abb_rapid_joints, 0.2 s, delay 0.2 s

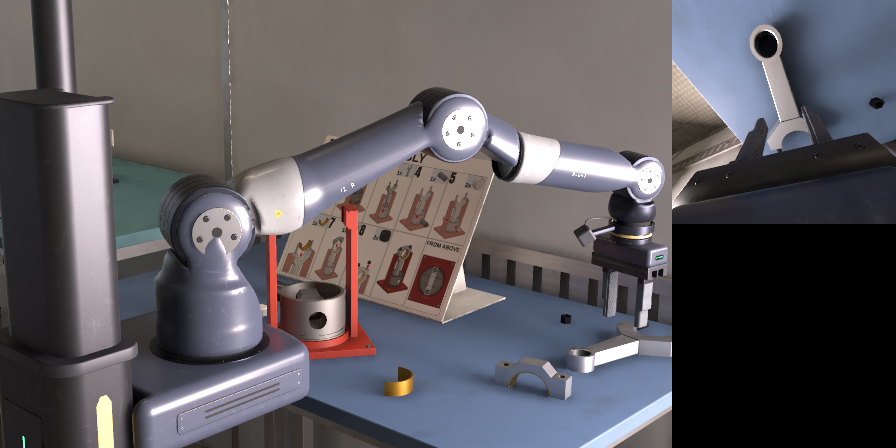R joints 26 77 25 0 79 164, 662 -297 70, 0 0 -100, 17 98 0, 51. Torso joints 523. Base. Camera -803 -1074 624, 70 67 -25, 69 -72 0
MoveAbsJ [26.3,76.8,24.7,0.0,78.6,163.7], vmax, fine, tool0;
g_MoveTo 51.3;
Set_torso [522.8];
Set_base [0.0,0.0,0.0];

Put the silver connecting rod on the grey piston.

MoveAbsJ [26.0,79.3,26.3,0.1,74.4,163.9], vmax, fine, tool0;
